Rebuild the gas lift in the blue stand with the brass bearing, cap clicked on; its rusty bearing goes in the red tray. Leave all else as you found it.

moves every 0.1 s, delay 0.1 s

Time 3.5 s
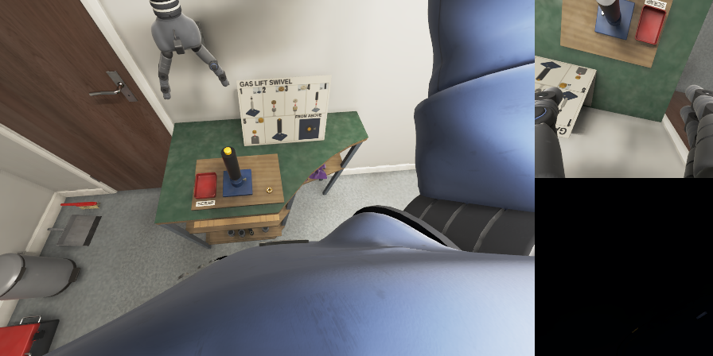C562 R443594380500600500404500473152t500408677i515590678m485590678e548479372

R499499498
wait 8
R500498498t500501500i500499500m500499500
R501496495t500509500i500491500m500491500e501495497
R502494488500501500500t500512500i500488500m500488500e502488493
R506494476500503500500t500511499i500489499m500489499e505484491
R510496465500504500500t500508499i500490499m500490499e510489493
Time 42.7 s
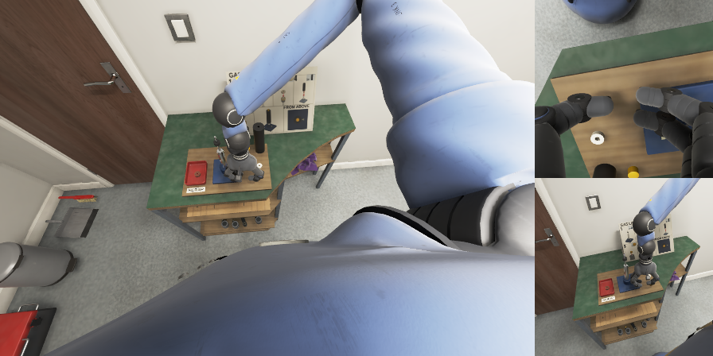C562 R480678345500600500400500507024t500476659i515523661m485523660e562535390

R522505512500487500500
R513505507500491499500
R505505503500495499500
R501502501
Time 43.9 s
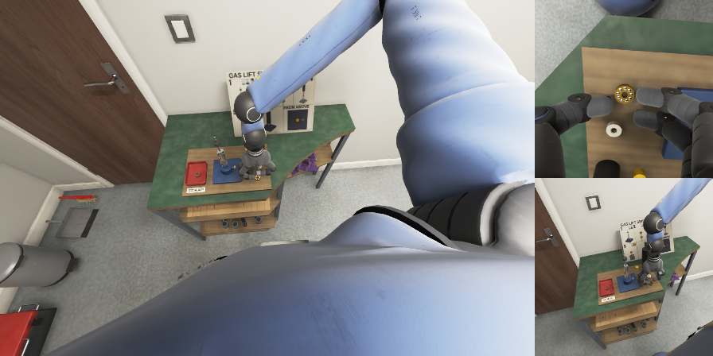C562 R488684351500600500401500489024t500476659i515523661m485523660e569539390

R500513497
R500508499
hold
hold
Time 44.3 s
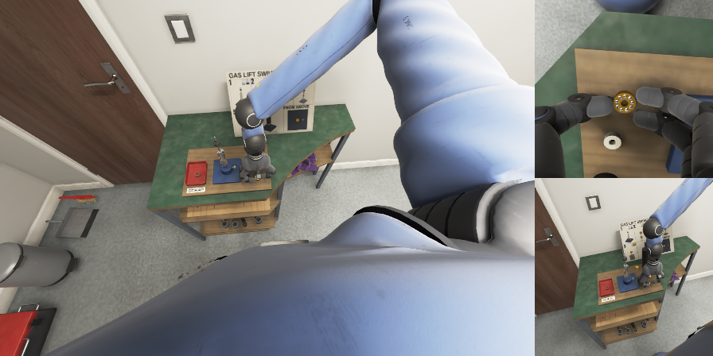C562 R488689350500600500401500489024t500476659i515523661m485523660e568543390

hold
R499499499
Rt500504500i500495500m500496500
R499500499t500505500m500495500
Ri500494500m500495500
Rt500498500i500494500m500495500
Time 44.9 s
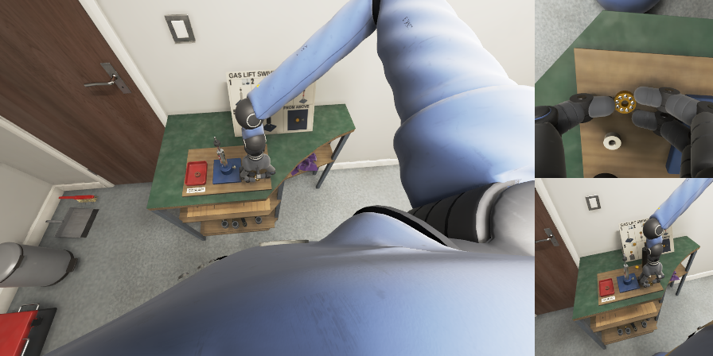C562 R488689350500600500401500489017t500480659i515519661m485519660e568543390

Rt500499499i500498499m500499499
Rt500503497i500496497m500497498
Rt500508496i500495496m500496497
Rt500509496i500494496m500495497
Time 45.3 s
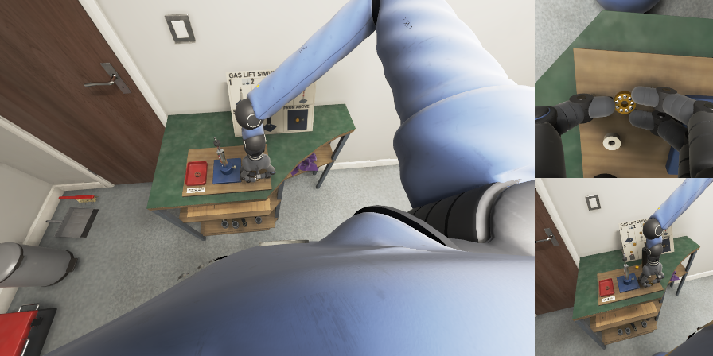C562 R488689350500600500401500489016t500479658i515518661m485518660e568543390

Ri500493497m500493497
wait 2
R499494499t500506498i500494497m500495498
R499487499e502489499
R498475499e503480498
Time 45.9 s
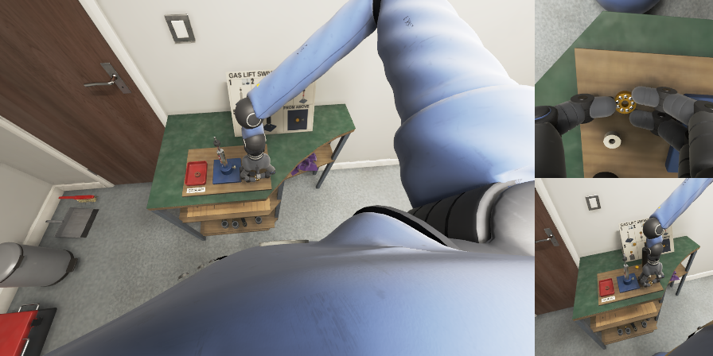C562 R488686350500600500401500489016t500479658i515518661m485518660e568540390

R496465500e505474497
R493456500m500495497e505468496
R489451501t500507497m500494497e503464495
R488449502t500508496i500493496m500493496e501462493
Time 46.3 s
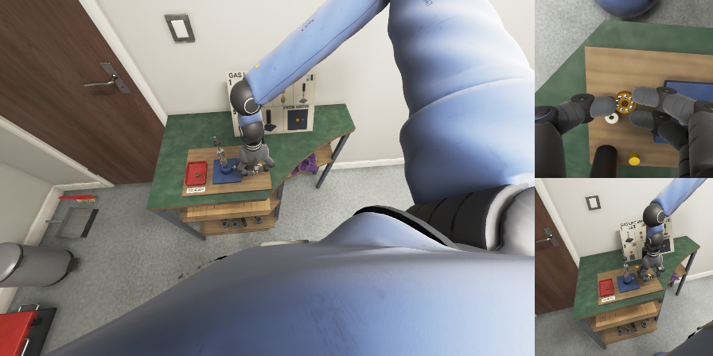C562 R485669351500600500401500489016t500480659i515518661m485518660e569527389

R486449503i500492496e501462492
R486449503e501463491
R486449502e500463490
R484449502
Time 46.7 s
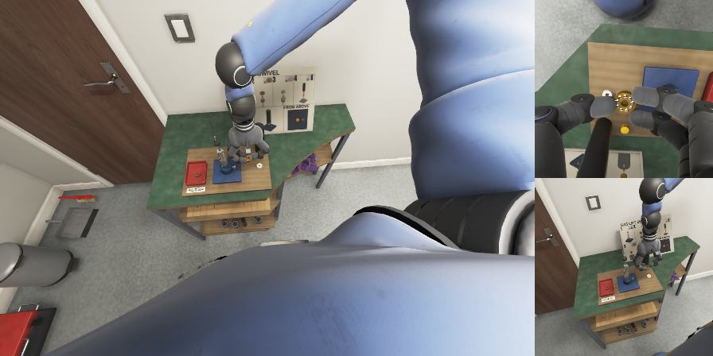C562 R480647352500600500401500489016t500480659i515518661m485518660e568509384

R481451504
R475455506
R469460507e484475492
R462471509e474481494
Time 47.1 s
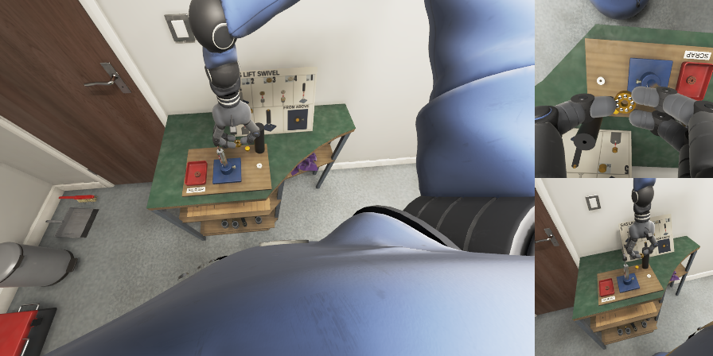C562 R467626355500600500401500490016t500480659i515518661m485518660e564496380

R458482509e469490498
R462494508
R471502507
R484507503t500507496i500493496m500494497
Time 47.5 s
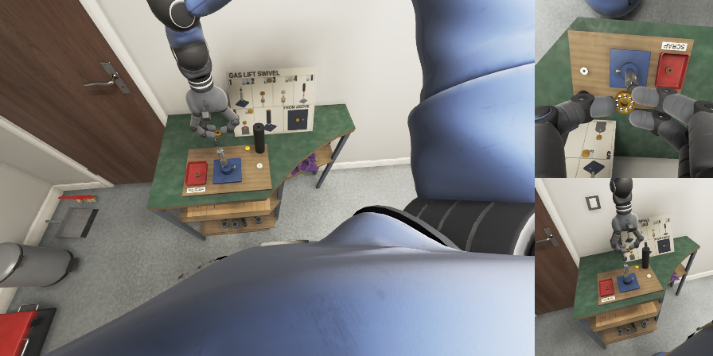C562 R454624359501600500401501490016t500480659i515518661m485518660e551494380

R493507500t500508495
R498504499t500506497i500495497m500495498
hold
hold
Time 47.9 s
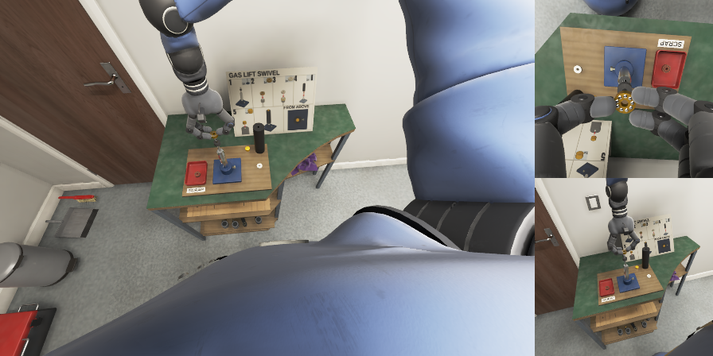C562 R452626359500600500401500490016t500480659i515518660m485518660e549496381

hold
R499500499500500498500
R499502499500500496500
R498504499
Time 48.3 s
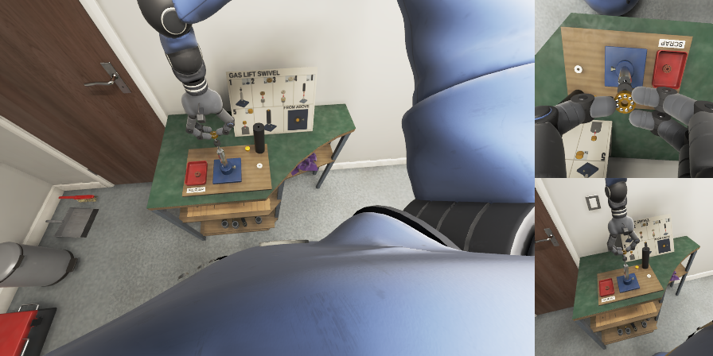C562 R452627359503600500401503489016t500480659i515518660m485518660e546496380

R499504499500500498500
R500504499
R499504498
R499505498
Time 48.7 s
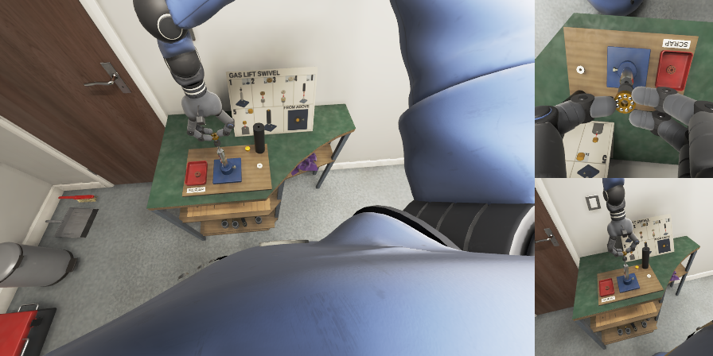C562 R452629359505600500401505489016t500479659i515518660m485518660e544497381

R499505498
R499505499
R499504499e500502501
R499504499
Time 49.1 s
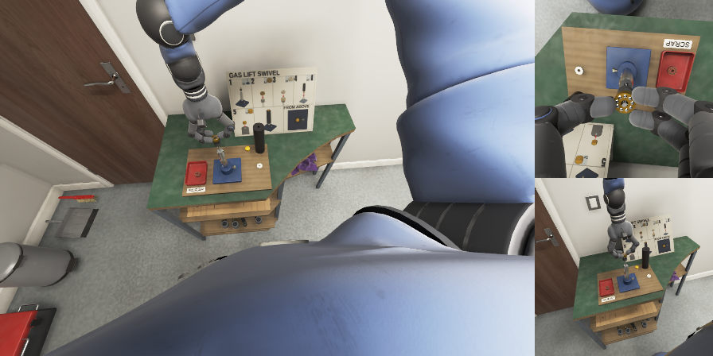C562 R452632359505600499401505489016t500479659i515518660m485518660e543499381

R499504498
R500505498
R500505499
R500505499
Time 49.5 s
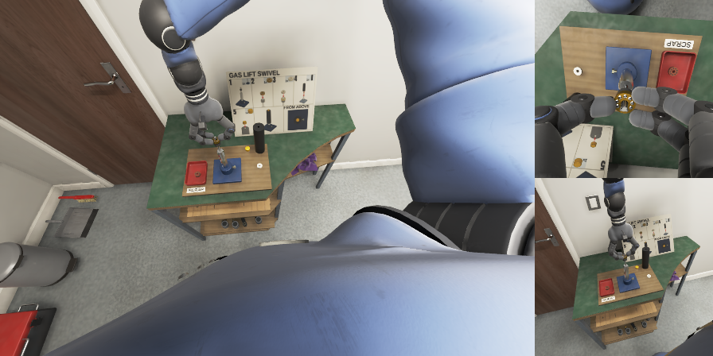C562 R452634359505600500401505489016t500479659i515518660m485518660e543500382

R499504499
R499499499t500506497i500494497m500494497
hold
R500499498t500507496
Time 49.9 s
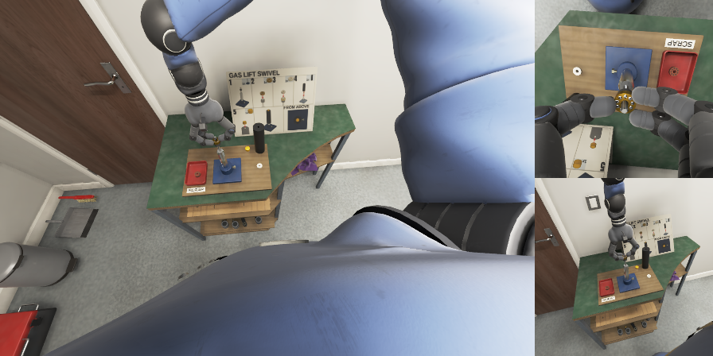C562 R452635360505600500401505489016t500479659i515518660m485518660e543501382

hold
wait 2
R499498499t500506497m500495497
Rt500502499i500498499m500498499
Rt500499500i500501500m500501500
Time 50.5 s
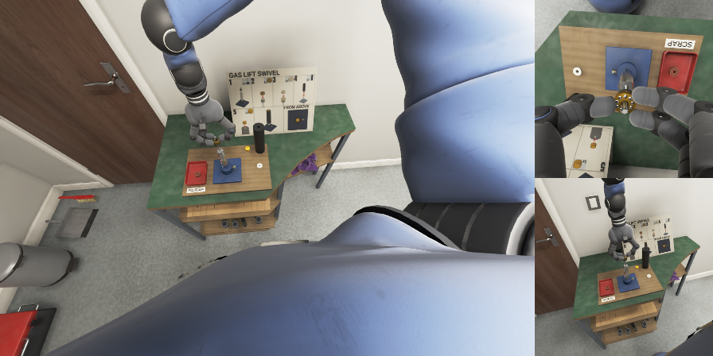C562 R452634359505600500401505489016t500479659i515518660m485518660e543501382

R499497498t500498500i500502500m500502500
R499493498t500496500i500504500m500504500
R500487499t500496500i500505500m500505500
R501480499
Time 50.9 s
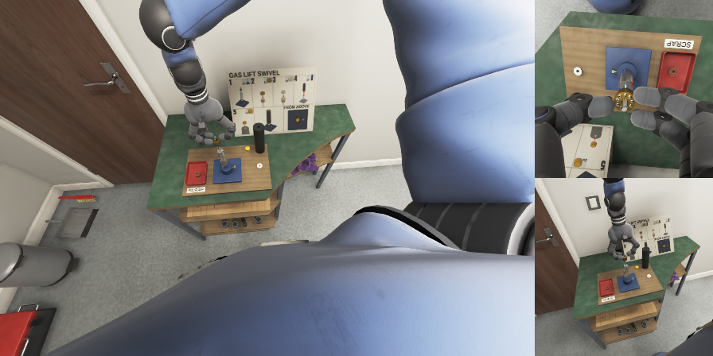C562 R453632359505600500401505489023t500476659i515522660m485521660e544499381

R505477500
R518481502500500501500e525489496
R533490505e539494498
R543503507e546504501
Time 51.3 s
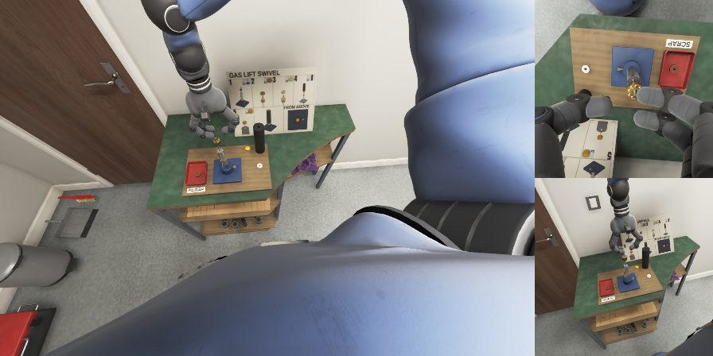C562 R461625361504600500401504490026t500475658i515524660m485523660e555494380

R546515507e546513503
R539529506500500500500e537522506
R530540504e525527508
R522547503500500500500e517533510
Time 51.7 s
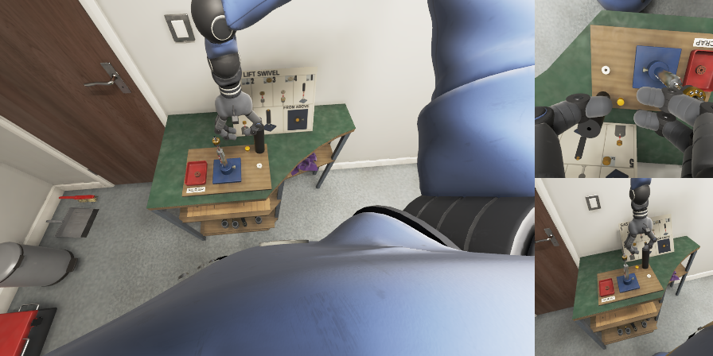C562 R477637364503600499401503489026t500475658i515524660m485523660e569502382

R517549502e515537511
R515550501501500501500e510537509
R516550501e511537508
R515549501501500501500e510538507
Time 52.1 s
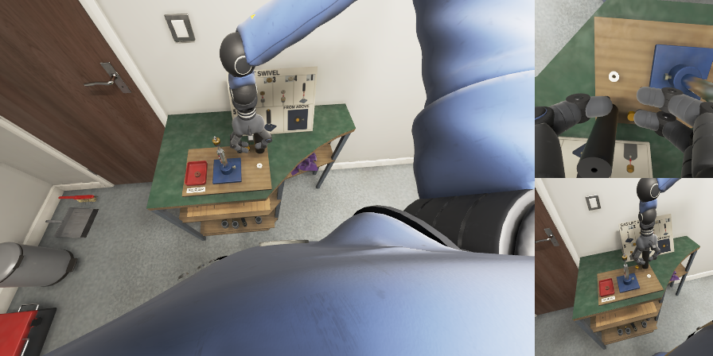C562 R485659365502600499401502489026t500475658i515524660m485523660e574517386

R513546501501500501500e510537506
R508540500501500501500e507532505
R505532500501500501500e504526503
R502522499e503518502
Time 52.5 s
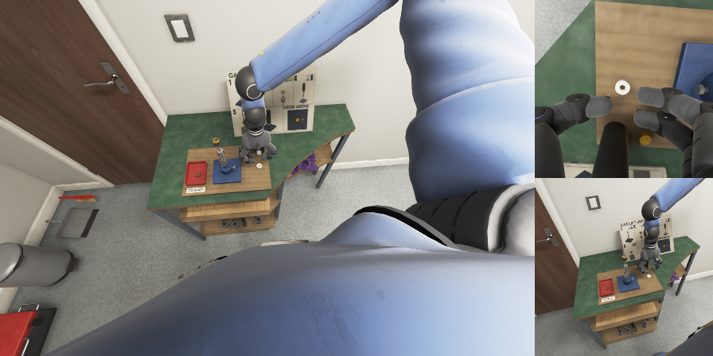C562 R489677366501600500401501489026t500475658i515524660m485523660e575531388

R500512499
R500504499
hold
hold
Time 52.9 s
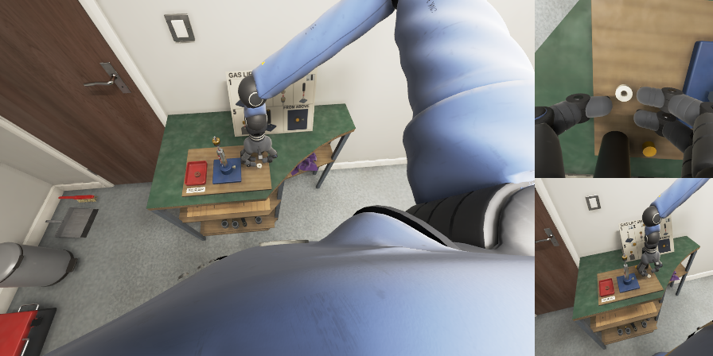C562 R489681366500600500401500489026t500475658i515524660m485523660e575534389

hold
R499503499
R499507499
R500512499e506520501
R500515499e513532500
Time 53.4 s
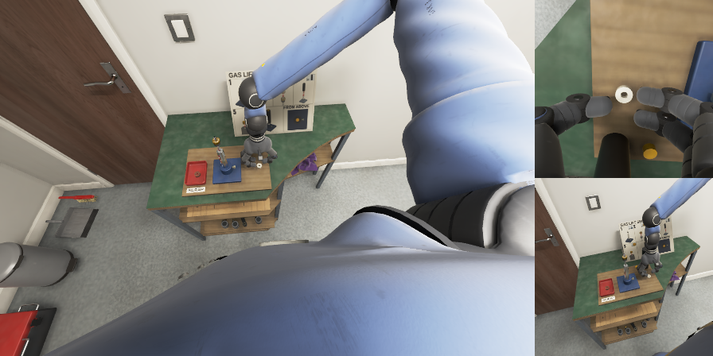C562 R489683366500600500401500489026t500475658i515524660m485523660e576538389

R500513499
R500507499
R498501499
hold
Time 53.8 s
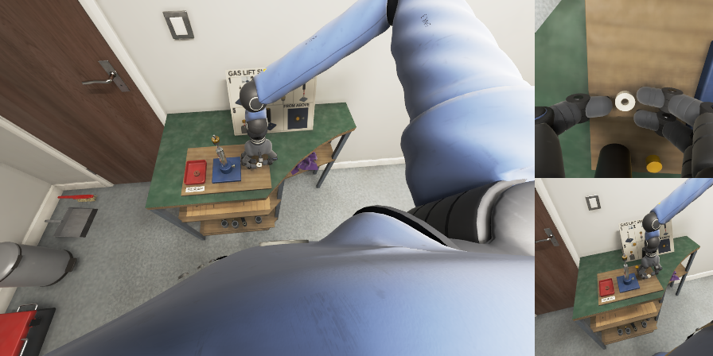C562 R489686366500600500401500489026t500475658i515524660m485523660e577542389

hold
hold
R501499499t500506500i500495500m500495500
Rt500507500
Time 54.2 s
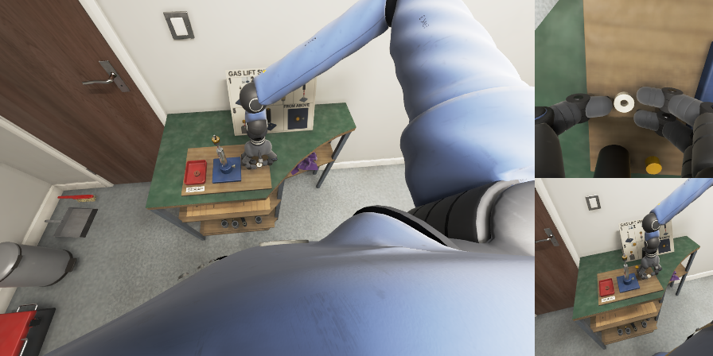C562 R490687366500600500401500489026t500475659i515524660m485523660e577543389

Ri500495500m500495500
Rt500503500i500494500m500495500
Rt500502500i500495500m500495500
Rt500498500i500499500m500499500
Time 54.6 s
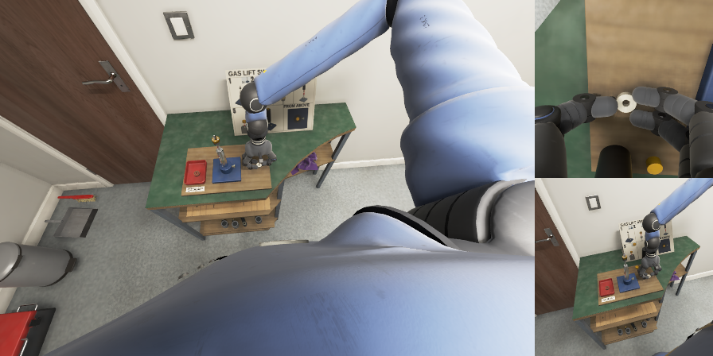C562 R490687366500600500401500489013t500481659i515517661m485517661e577543389

Rt500501498i500498498m500498498
Rt500505497i500495497m500496497
Rt500507496i500494497m500494497
Ri500494497
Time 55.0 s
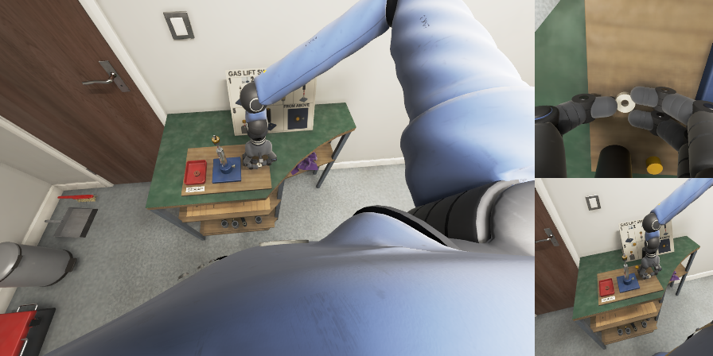C562 R490687366500600500401500489013t500481658i515517660m485516660e577543389

Rt500508496i500493497m500493497
R499494499
R499487499
R498476499e505482499
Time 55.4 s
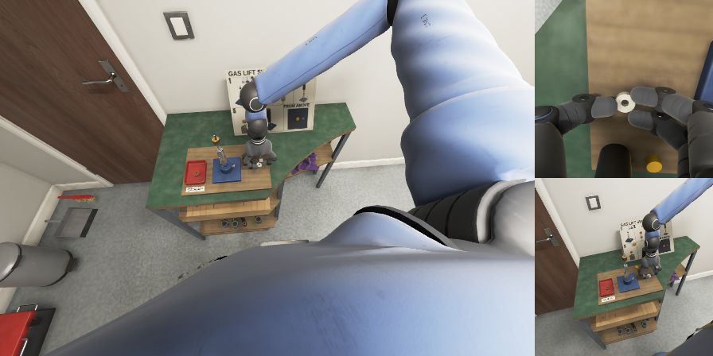C562 R490684366500600500401500489013t500481658i515517661m485516660e578541389

R496465499e504476498
R492456498e502472497
R490453495e500469496
R487448497e500464496
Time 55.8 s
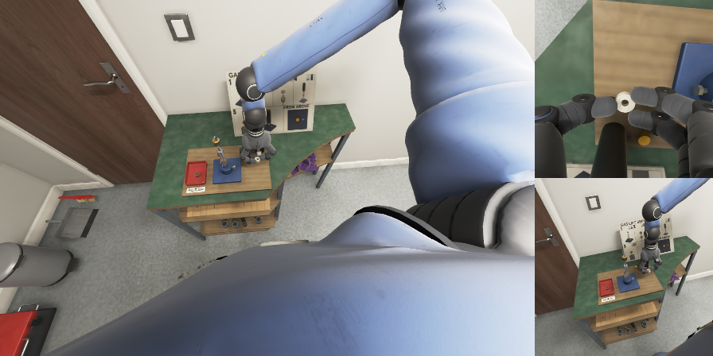C562 R487668366500600501401500489013t500481658i515517661m485516660e578530388

R486448497e497466495
R484449497e496467495
R482450495e494468494
R480451495e491469494
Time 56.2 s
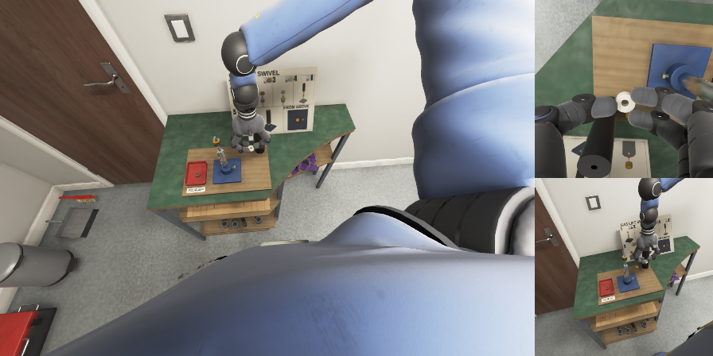C562 R481647364500600501401500489013t500481658i515517661m485516660e575515385

R477453495e488471494
R472456494e482471494
R468460493e478476495
R462468492e471482497
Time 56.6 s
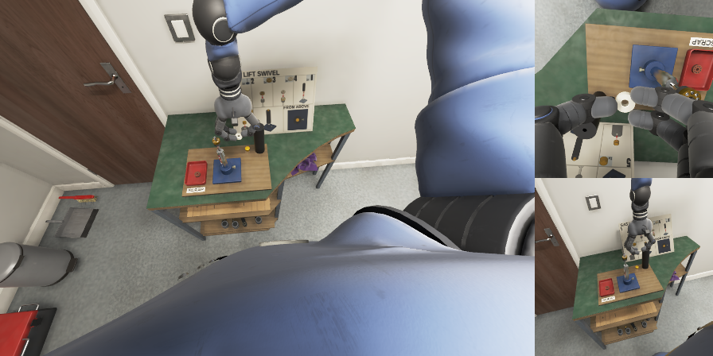C562 R469628362500600500401500489013t500481658i515517661m485516660e567502382

R459479492e465489499
R463492493e467497501
R471502494e474504502
R483507496e485508503
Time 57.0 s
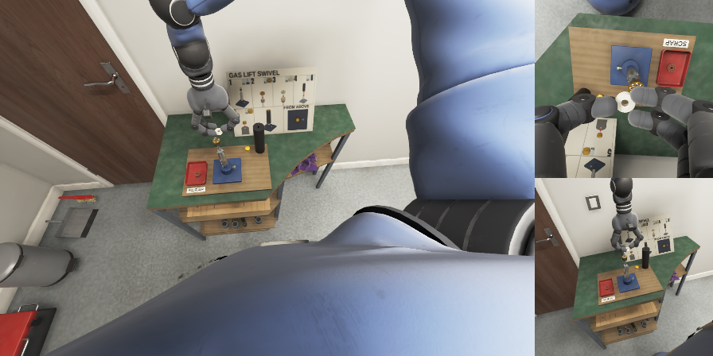C562 R454624360501600500401501489013t500481658i515517661m485516660e552499382

R493507497e495508503
R498504498500500501500e501505502
hold
hold
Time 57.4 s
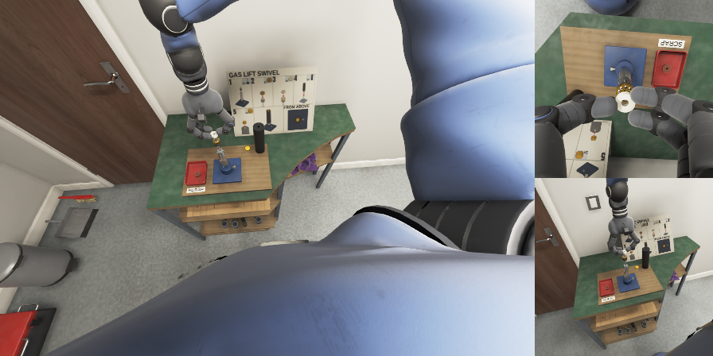C562 R452626359500600500401500489013t500481658i515517661m485516660e550500382

hold
R499500498
R499502499
R499503499
R499504498
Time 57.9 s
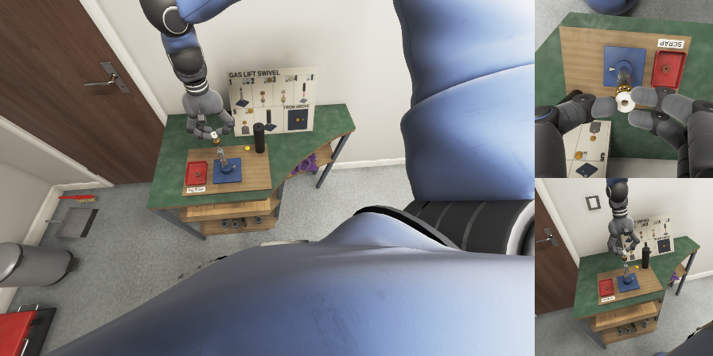C562 R452627359500600500401500489013t500481658i515517661m485516660e550501383

R499504498
R499504499i500492496
R499504499
R499504498
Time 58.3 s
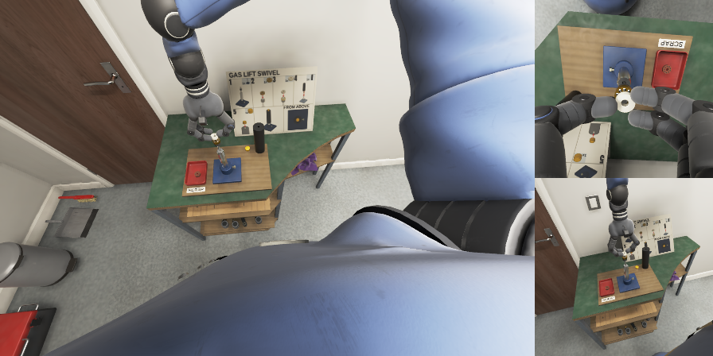C562 R452629359500600500401500489013t500481658i515517661m485516660e549503383

R499504498
R499504499
R499504499
R499504498
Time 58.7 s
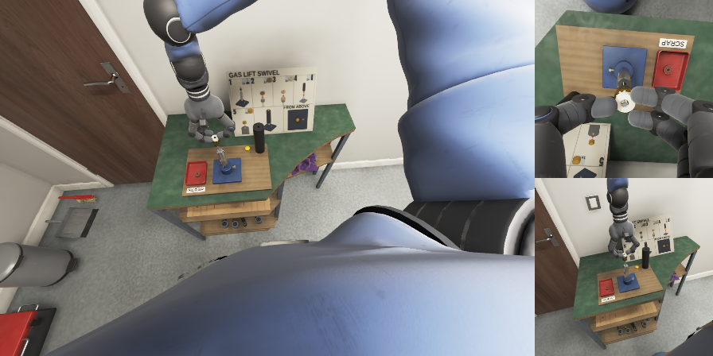C562 R452631359500600500401500489013t500481658i515517661m485516660e549504384

R499504498
R499504499
hold
R499499498
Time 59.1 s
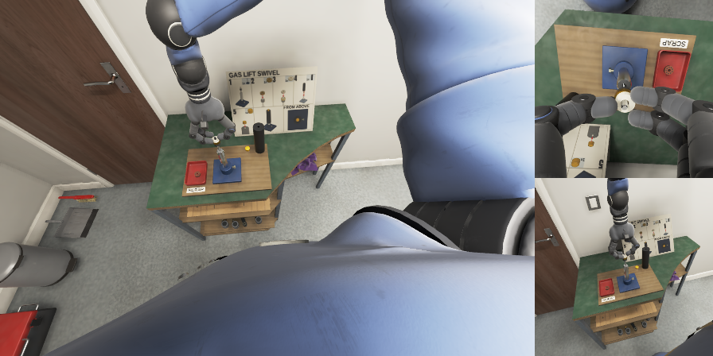C562 R452633359500600500401500489013t500481658i515517661m485516660e549505384

hold
hold
hold
hold
